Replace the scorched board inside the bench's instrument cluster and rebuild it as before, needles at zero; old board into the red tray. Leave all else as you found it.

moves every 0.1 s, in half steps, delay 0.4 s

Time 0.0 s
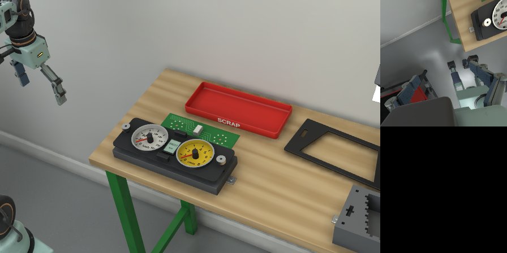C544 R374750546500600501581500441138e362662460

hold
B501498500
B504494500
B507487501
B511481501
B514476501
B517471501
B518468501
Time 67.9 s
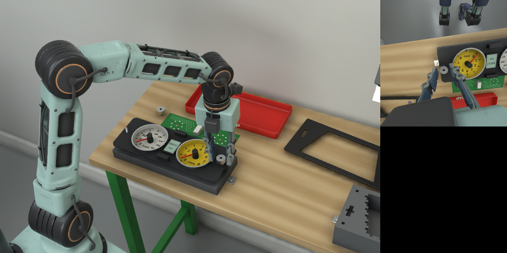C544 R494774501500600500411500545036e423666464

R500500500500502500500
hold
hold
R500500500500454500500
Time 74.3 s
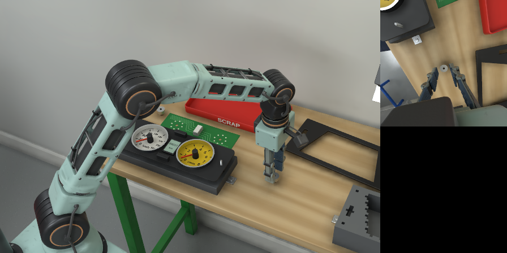C544 R527783495500600500554500584038e454679461

R401478536500498502536
R396482537500496502500
R399488535
R399494535500498502500
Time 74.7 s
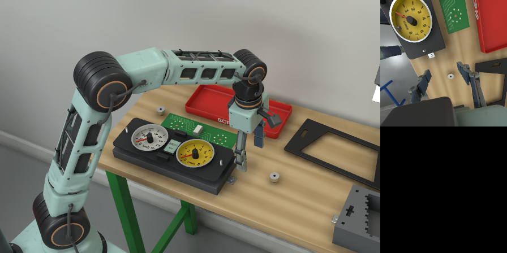C544 R510773502501600500552500585088e440670459

R398498537500498502500
R400506538500496502500
R409514533
R435524522
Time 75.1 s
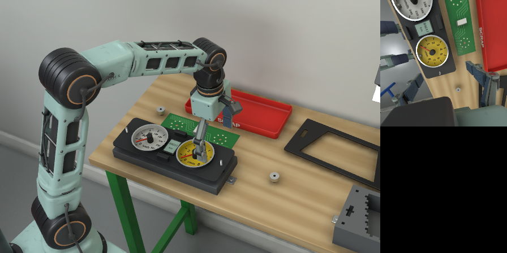C544 R488769509501600500551500586124e426665456

R462532513
R485524506500498502500
R498512502
hold
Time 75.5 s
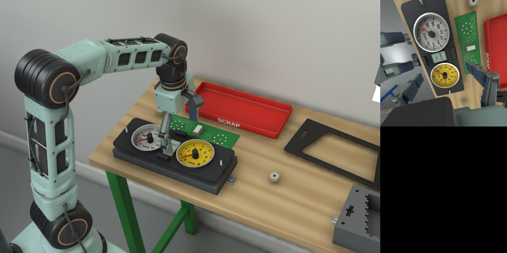C544 R466770517501600500549500587124e417663454

hold
hold
R500512500
R498524500
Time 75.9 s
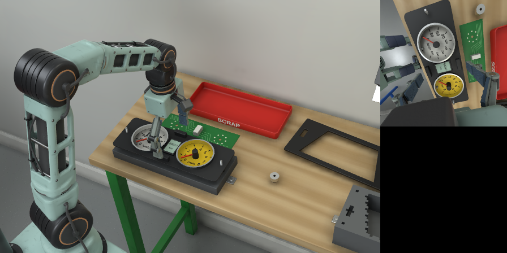C544 R461775519500600499548501588124e418663455

R498524500
R498514500
R500506500
hold
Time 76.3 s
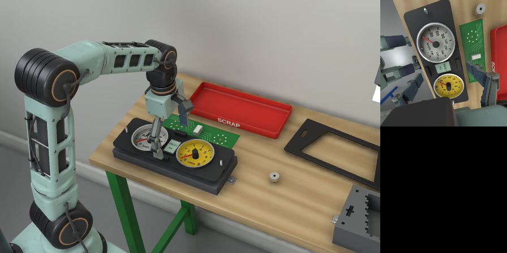C544 R461776519500600500548500588124e418663455

hold
R500500500500500500472
hold
hold
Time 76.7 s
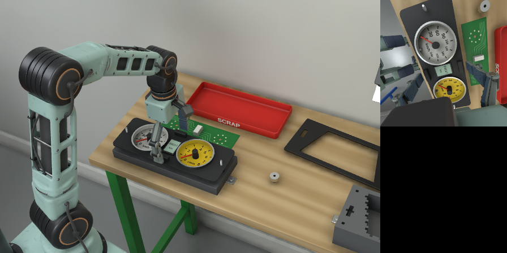C544 R460779519500600500548501588124e419664457

hold
hold
hold
hold
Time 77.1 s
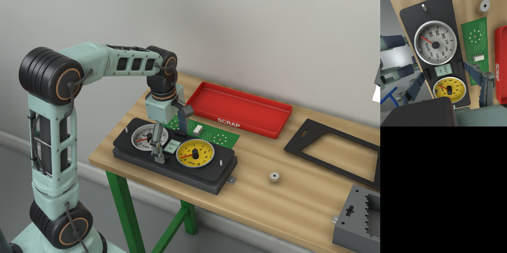C544 R460779519500600500548501588110e419664457

hold
hold
hold
R500482500
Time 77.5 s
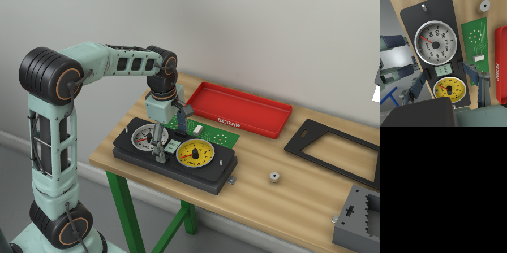C544 R460779519500600500548501588107e419664457

R500462500
R500448500
R502446498
R516454488500508500500
R533470478500520500500
R549480466500528500500
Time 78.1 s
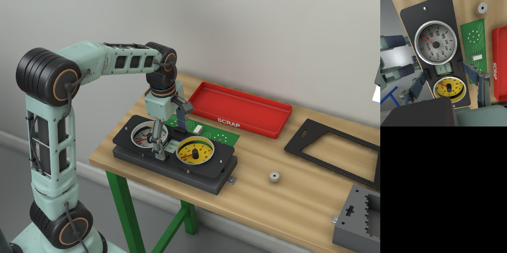C544 R460774519500600500548500588107e417663454

R558486459500534500500
R564488456500536500500
R564492454500536500500
R562494456500536498500
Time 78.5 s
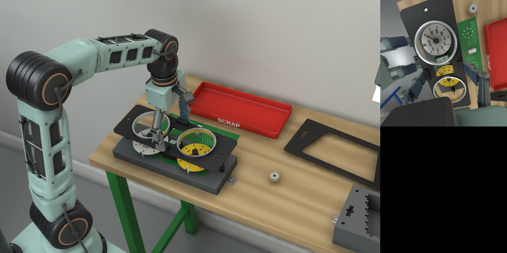C544 R464766517500600500554500584107e415662452

R562494458498536498500
R564496456498536500500
R564500456500536500500
R562500456500536498500
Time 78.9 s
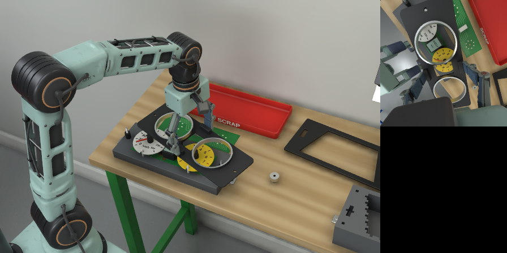C544 R478763507499600500575501567107e417663451

R562502456500536498500
R564504456500536498500
R562506456498536500500
R562506456498536500500
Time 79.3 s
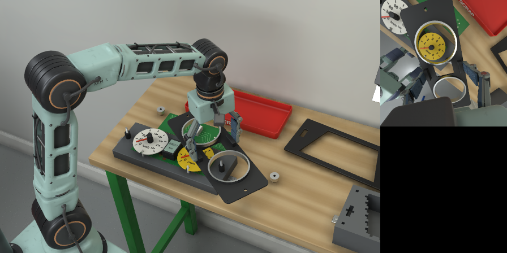C544 R492763497499600500590501543107e423664452

R564508456500536498500
R562512458500536498500
R562514456498536498500
R564520456498536498500
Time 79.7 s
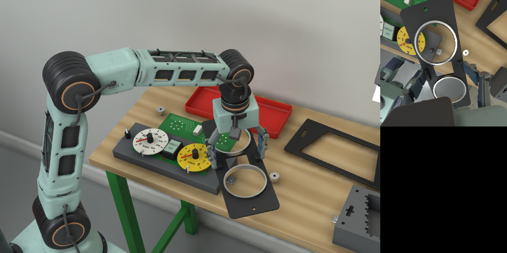C544 R507764486499600500599501513107e432666454

R564524456500536498500
R564534456500536500500
R562544458500536500500
R553566462500530498500
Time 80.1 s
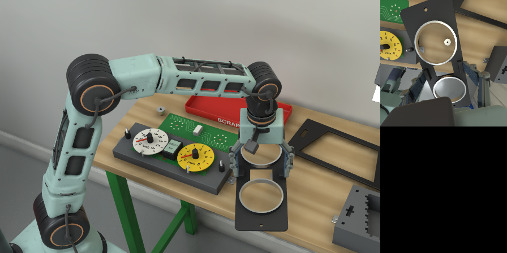C544 R520766478500600500599500488107e439669455

R538580475500522498500
R520576486
R506560497498502498500
R498538500
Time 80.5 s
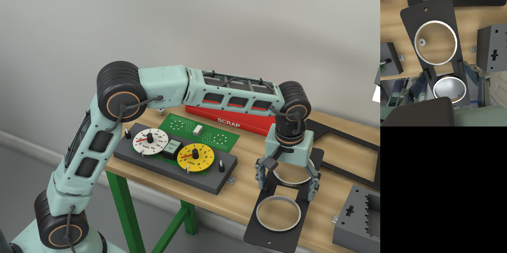C544 R534774468499600500592501461107e452676456

R498520500
hold
R500504500
hold
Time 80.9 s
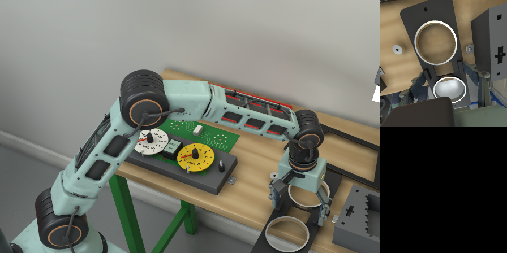C544 R539790464500600500588500452107e460682457

hold
R500502500498500500514
hold
hold
hold
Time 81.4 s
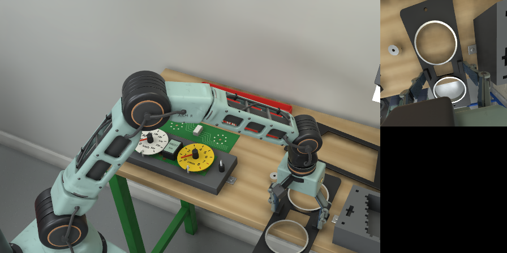C544 R539792464500600500588501452107e461683457

hold
hold
hold
hold
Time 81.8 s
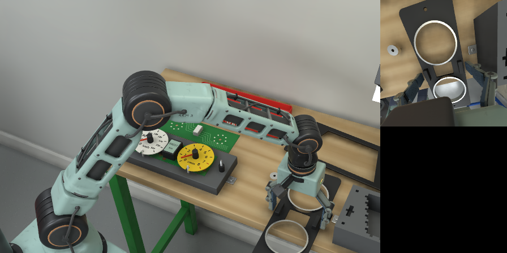C544 R539792464500600500588500452121e461683457

R500478500
R498454502500502500460
R487434510500508500460
R471430522500516500460
R449436538500524500500
R429452551500528500500
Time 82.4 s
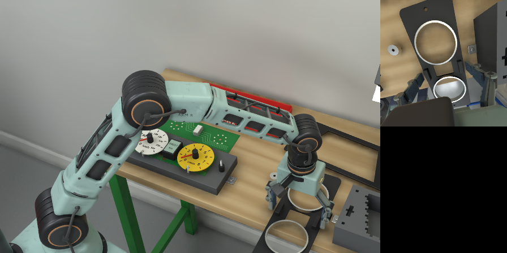C544 R539791464500600500588500452121e460682457

R420464558500528500500
R415472562500526502460
R415478564502526502460
R415484564502526502460
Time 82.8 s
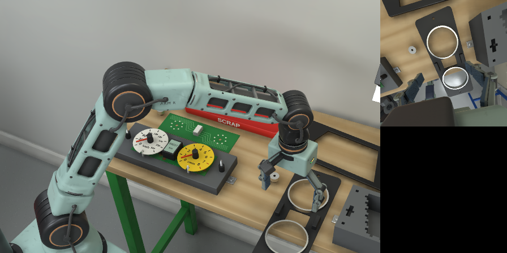C544 R533776469500600500582500442121e451676457

R413486564500526502460
R415490564500524502469
R415494564500526502500
R415498562500528502500
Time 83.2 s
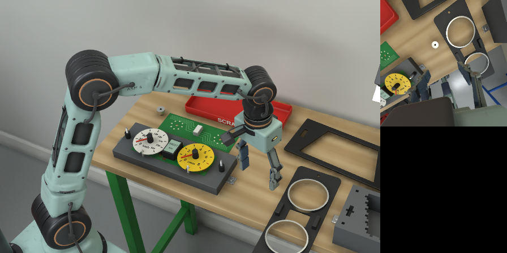C544 R514769482501600500568499426077e435668458

R415502564500528502500
R418506560502530500500
R440512545502526500500
R464516526500520502500
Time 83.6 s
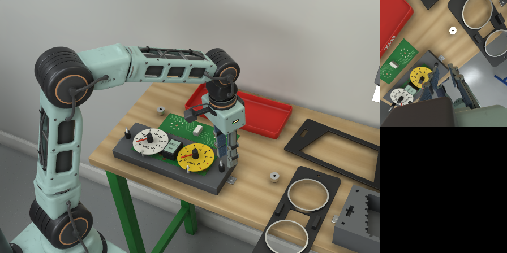C544 R495767497501600500552499414032e424665456

R486514512500512502500
R496508503
R500504500
hold
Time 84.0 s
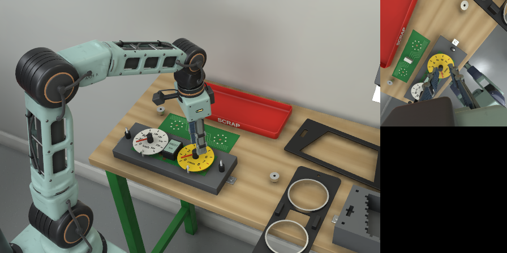C544 R477769509501600500531500405032e418663456

hold
hold
R500516500500498500500
R500530500
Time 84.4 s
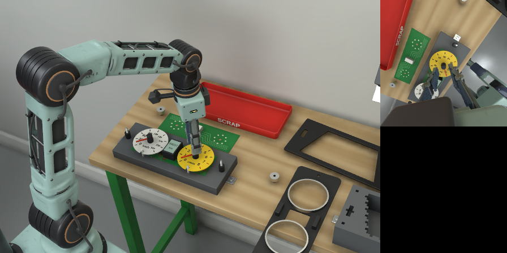C544 R476770510500600500528500404032e418663456

R500528500
R500516500
hold
R500502500
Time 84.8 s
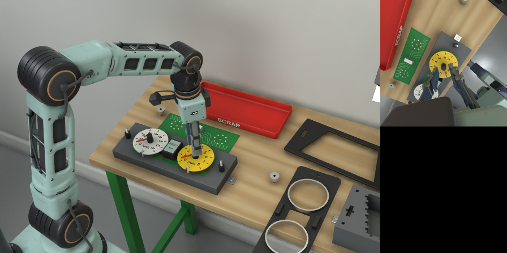C544 R476774510500600500529500404032e419664457

R500500500500500500475
hold
hold
R500502500
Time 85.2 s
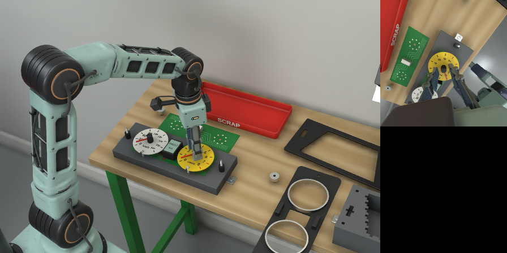C544 R476776510500600500529500404032e420664458

hold
hold
hold
hold
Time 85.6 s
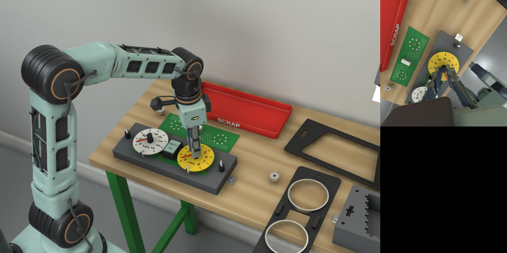C544 R476776510500600500529500404015e420664458

R500490500
R502478500
R510464499
R523454497
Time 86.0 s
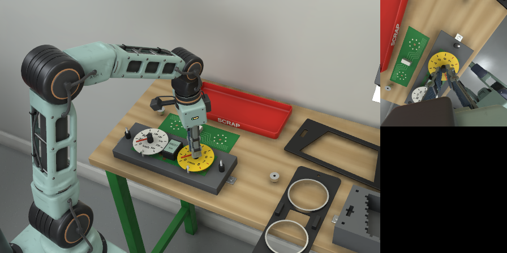C544 R476776510500600500529500404014e420664458

R551474494
R580490492
R592506492
R592518492
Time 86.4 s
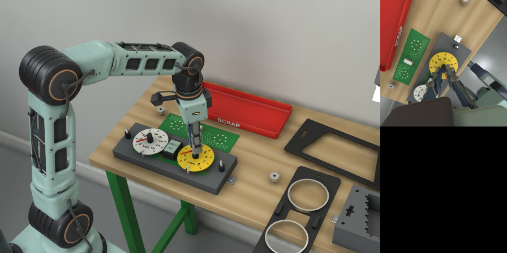C544 R478771510500600500529500404014e419664457

R590532491
R584546491
R569562493
R553572495
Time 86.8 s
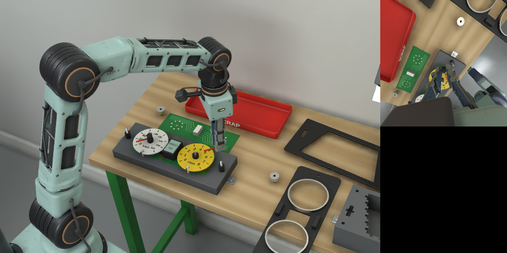C544 R495770509499600499529500404014e426666462

R528562500
R510548499
R502530500
R500518500
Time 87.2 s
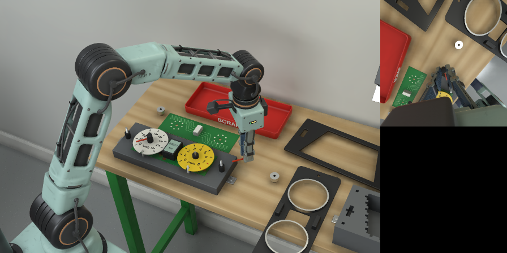C544 R512781507499600500529500404014e440674470

R500508500
hold
hold
R500502500500500500515
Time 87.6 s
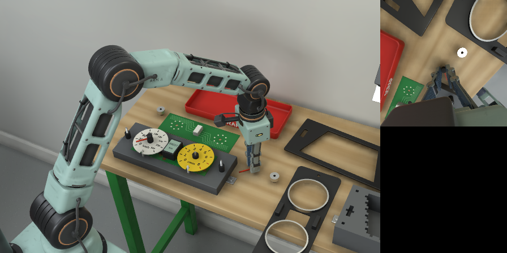C544 R515791507500600500528500404014e446678473

R500500500
hold
hold
hold
hold
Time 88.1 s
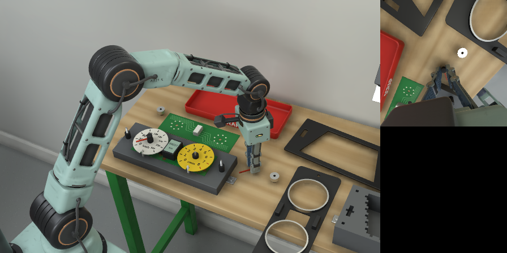C544 R515791507500600500528500404019e446678473

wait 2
R498478500500498500503
R492456501500492500500
R473438503500480500500
R455430504500470500500
R439438506500464500500
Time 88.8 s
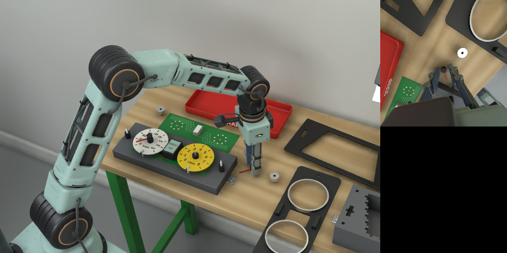C544 R515791507500600500528500404030e446678473

R431458505500462502500
R427472507500462502500
R427482507500464502500
R426492509500464502500
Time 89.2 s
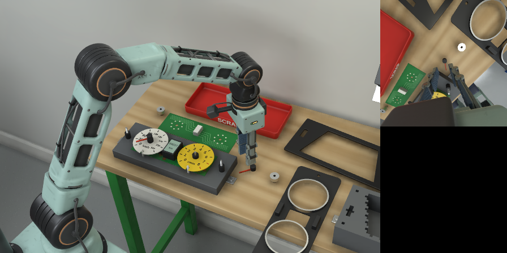C544 R507776507501600500545500411033e435670466

R428500509500462502500
R435512506500462502500
R443522505500466502500
R463532503500474500500
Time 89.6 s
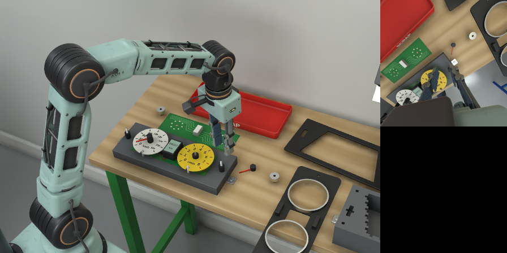C544 R491771509500600500568500427033e425665460

R482536502500484500500
R494526501500492502500
R500512500
hold
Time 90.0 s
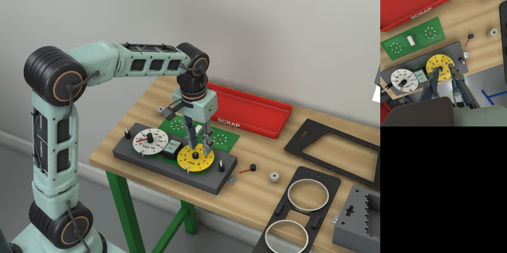C544 R479773510500600500584500446033e421664457

hold
R500500500500502500476
hold
hold
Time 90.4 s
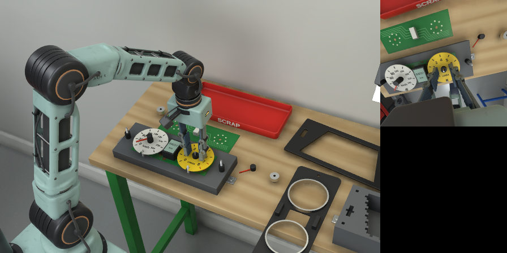C544 R476779510500600500588500453033e421664458

hold
hold
hold
hold
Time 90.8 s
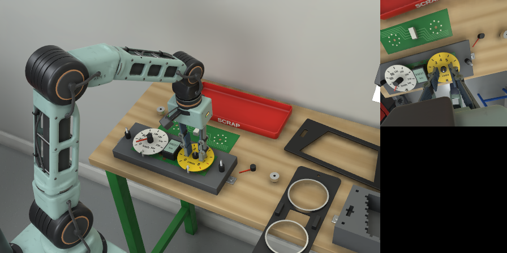C544 R476779510500600500588500452021e421664458

hold
R500480500
R500460500
R502450498
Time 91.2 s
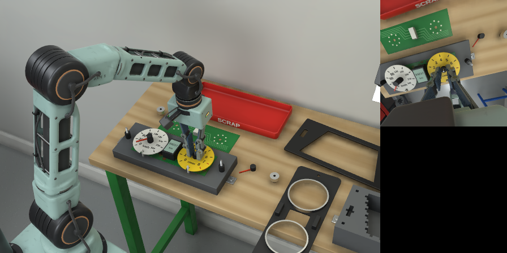C544 R476779510500600500588500452016e421664458

R509446493
R533450476
R558458459
R575472447
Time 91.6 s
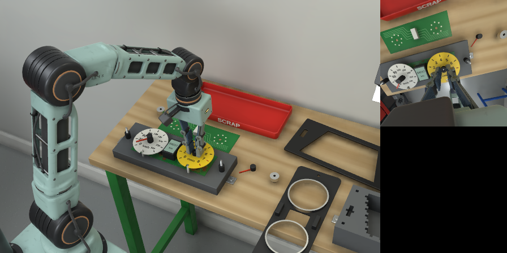C544 R476773510500600500588500452016e419663456

R584484440
R586502438
R584520440
R580542446
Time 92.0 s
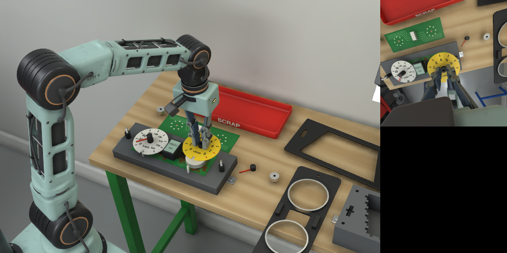C544 R483764505500600500588500452016e419663454

R569560452
R553580462
R535590476
R518584488
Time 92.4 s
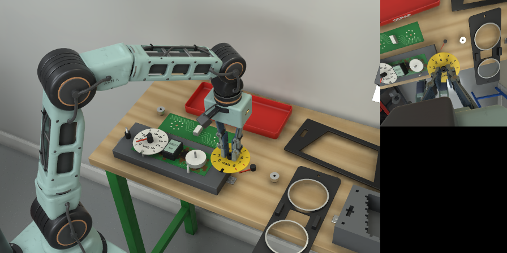C544 R504765491499600500588501452016e431667457

R507566495
R500542500
R500524502
hold
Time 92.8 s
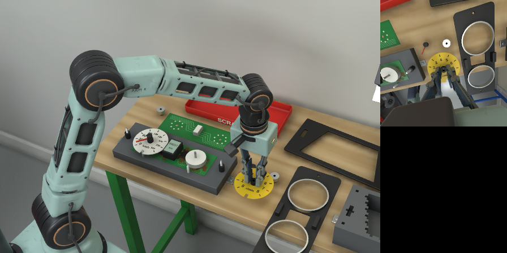C544 R514780484499600500588501452016e440671459

hold
R500502500500500500513
hold
R500500502
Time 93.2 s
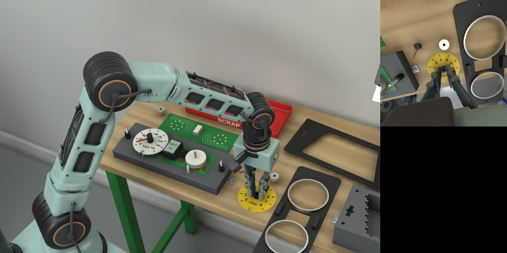C544 R515790483500600500588500452016e444673461

hold
hold
hold
hold
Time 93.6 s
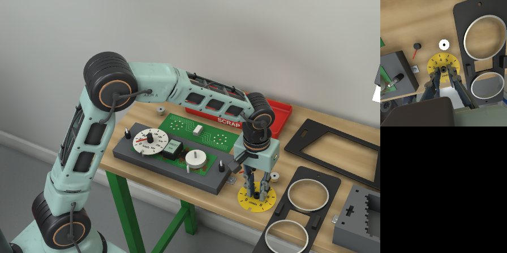C544 R515791483500600500588500452028e445673461

hold
R500482500
R498460500500500500539
R487438506
R474426517
R456430533
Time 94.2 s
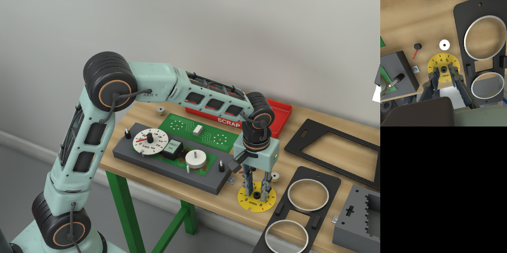C544 R515790483500600500588500452030e444673461

R440444543
R429462551
R422478555
R422492557
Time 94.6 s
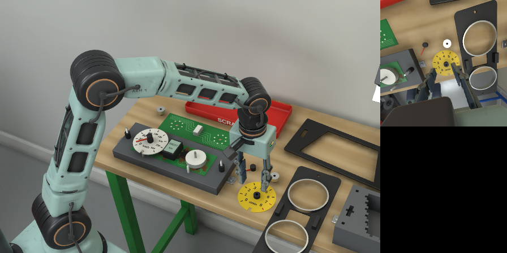C544 R512778485500600500588500452055e438669459

R422504555
R424514555
R429524551
R447534538
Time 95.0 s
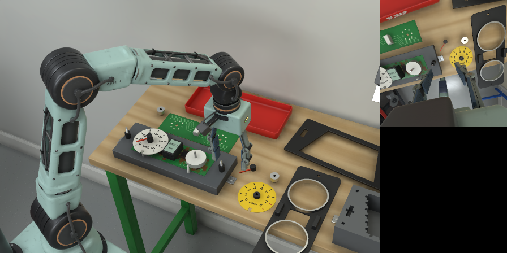C544 R497769496500600500588500452069e426665456

R469540522
R489542509
R496542501
R500528500
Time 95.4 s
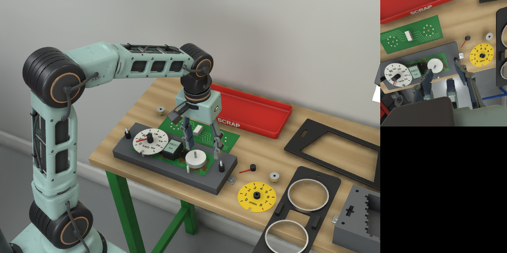C544 R481771507500600500588500452069e420664456

R500514500
hold
hold
R500500500500500500477
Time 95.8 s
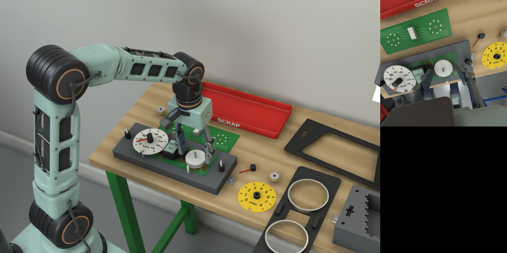C544 R476781510500600500588500452069e422665459

hold
hold
hold
hold
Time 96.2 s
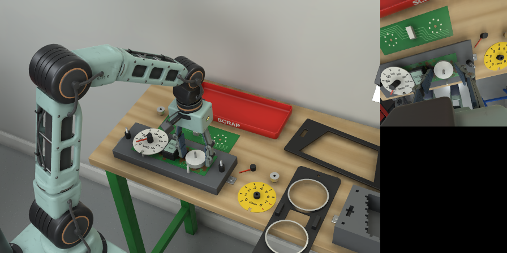C544 R476782510500600500588500452069e423665460

hold
hold
hold
R500482500
